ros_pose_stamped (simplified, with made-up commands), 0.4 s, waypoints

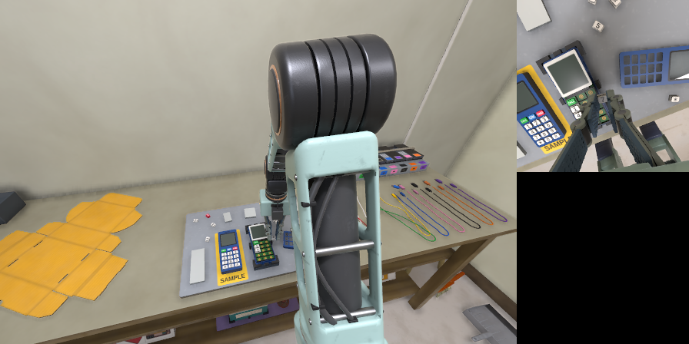R 425 -52 86, 1 -1 -100, -20 -98 1, 15. Base. Camera 5 113 660, 79 -21 -57, -25 -97 0
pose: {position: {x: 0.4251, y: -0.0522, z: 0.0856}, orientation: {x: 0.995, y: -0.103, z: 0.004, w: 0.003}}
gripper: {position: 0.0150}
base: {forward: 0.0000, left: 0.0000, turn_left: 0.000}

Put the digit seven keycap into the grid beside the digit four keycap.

pose: {position: {x: 0.3925, y: 0.0087, z: 0.0728}, orientation: {x: 1.000, y: -0.027, z: -0.001, w: 0.002}}
gripper: {position: 0.0113}
